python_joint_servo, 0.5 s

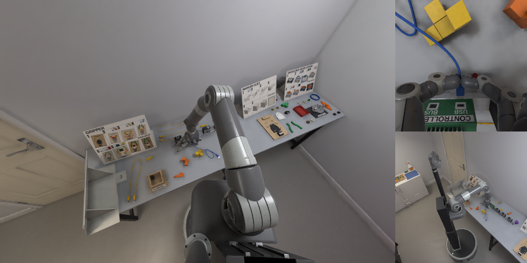R joints -12 71 15 89 -40 31 -73, 558 222 42, -4 -1 -100, -36 93 1, 0, tips 0 -14 157, 30 125 157, 0 9 159, -30 123 158. Torso joints 987. Base. Camera 11 160 1044, 56 2 -83, 4 -100 0
arm.servo_j([-0.213, 1.242, 0.260, 1.551, -0.690, 0.541, -1.266])
arm.gripper.move(0.000)
arm.move_thumb(0.000, -0.014, 0.157)
arm.move_index(0.030, 0.125, 0.157)
arm.move_middle(0.000, 0.009, 0.159)
arm.move_ring(-0.030, 0.123, 0.158)
torso.move(0.987)
base.move(0.000, 0.000, 0.000)

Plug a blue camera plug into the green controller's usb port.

arm.servo_j([-0.193, 1.264, 0.294, 1.482, -0.689, 0.655, -1.348])
arm.move_thumb(0.000, -0.011, 0.155)
arm.move_index(0.030, 0.126, 0.156)
arm.move_middle(0.000, 0.006, 0.157)
arm.move_ring(-0.030, 0.125, 0.157)
